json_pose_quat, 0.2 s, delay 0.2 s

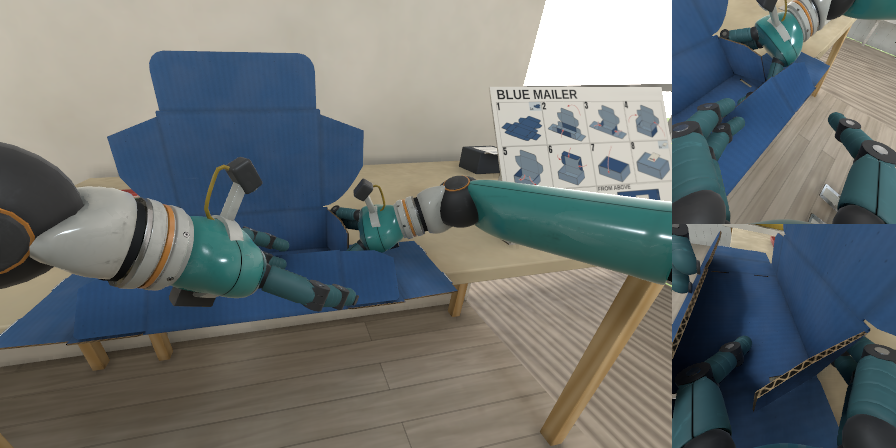R 589 -55 825, 30 87 -40, 95 -22 24, 76, tips 0 -45 145, 12 50 146, -12 45 147. L 456 -34 873, 47 -68 -57, -82 -57 1, 99, tips 0 59 145, 12 -61 146, -12 -53 147. Base. Head -11 26. Camera 196 -18 1060, 88 -17 -44, -19 -98 0
{"right": {"position": [0.589, -0.055, 0.825], "rotation": [0.258, -0.613, -0.569, -0.484], "gripper": 0.076, "thumb": [0.000, -0.045, 0.145], "index": [0.012, 0.050, 0.146], "middle": [-0.012, 0.045, 0.147]}, "left": {"position": [0.456, -0.034, 0.873], "rotation": [0.218, 0.785, -0.410, 0.411], "gripper": 0.099, "thumb": [0.000, 0.059, 0.145], "index": [0.012, -0.061, 0.146], "middle": [-0.012, -0.053, 0.147]}, "base": [0.000, 0.000, 0.000], "head": [-0.191, 0.454]}

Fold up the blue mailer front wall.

{"right": {"position": [0.587, -0.055, 0.807], "rotation": [0.236, -0.612, -0.579, -0.484], "gripper": 0.077, "thumb": [0.000, -0.048, 0.146], "index": [0.012, 0.047, 0.147], "middle": [-0.012, 0.046, 0.147]}, "left": {"position": [0.436, -0.024, 0.907], "rotation": [0.210, 0.790, -0.426, 0.387], "gripper": 0.102, "index": [0.012, -0.059, 0.146], "middle": [-0.012, -0.063, 0.146]}}
